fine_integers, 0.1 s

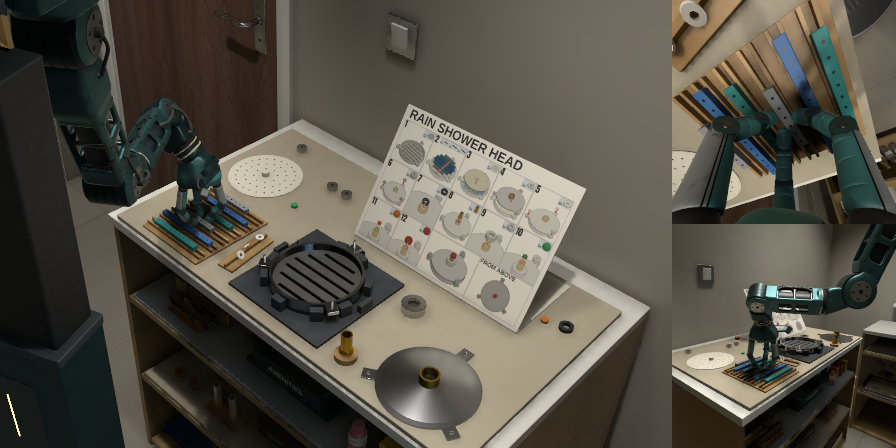R 446 23 43, 0 0 -100, -16 99 0, 18, tips 0 -17 152, 17 10 152, -14 8 153. Base. Camera -820 -784 1171, 74 29 -61, 39 -92 3
44587,2318,4332,2468,-31306,-30,1798,0,-1659,15229,1681,971,15229,-1374,793,15298,0,0,0

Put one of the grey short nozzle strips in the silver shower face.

44555,2338,4310,2468,-31310,-25,1510,0,-1725,15204,1745,950,15229,-874,493,15198,-3,0,-4
